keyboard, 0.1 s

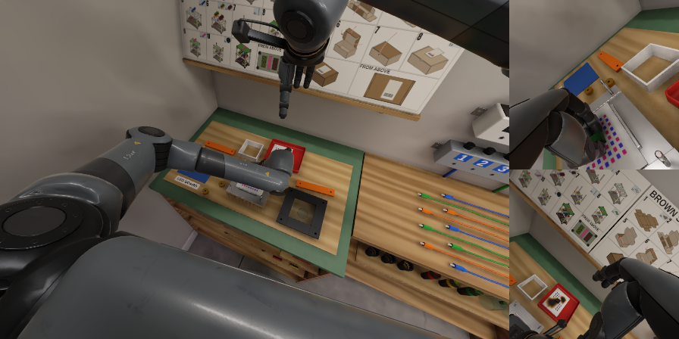R 77 257 377, 0 100 0, 27 0 96, 96, tips 17 -13 122, 29 106 123, 6 107 125, -18 107 121. L -7 647 389, 0 100 0, 90 0 -43, 12, tips 17 -32 124, 25 -61 124, 6 -61 125, -14 -43 56. Base. Head 16 56. Camera 710, 0 83 56, 100 0 0

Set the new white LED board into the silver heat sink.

L> r6 z2 index 0 -1 0 middle 0 -1 0
